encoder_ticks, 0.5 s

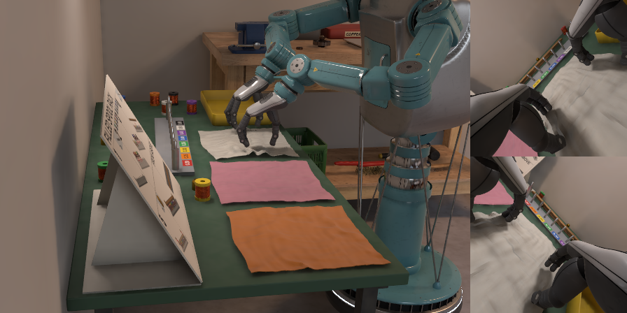R joints 87 4 -96 82 41 -72 80, 558 64 36, 0 0 -100, 99 15 0, 54, tips 15 12 125, 21 81 126, 4 81 125. L joints 66 52 -68 109 40 -65 51, 554 230 37, 0 0 -100, -99 13 0, 54, tips 15 -12 124, 21 -82 125, 4 -81 125. Torso joints 234. Base. Camera 893 1704 535, -17 -92 -34, -98 17 3
3042,2094,960,2986,2511,1229,2956,54,15,12,125,21,81,126,4,81,125,2795,2643,1276,3288,2506,1305,2630,54,15,-12,124,21,-82,125,4,-81,125,234,0,0,2048

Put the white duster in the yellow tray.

3021,2082,956,2931,2497,1267,2937,53,15,13,125,21,81,126,4,81,126,2783,2615,1272,3234,2488,1332,2622,55,15,-11,124,21,-82,125,4,-81,126,234,0,0,2048
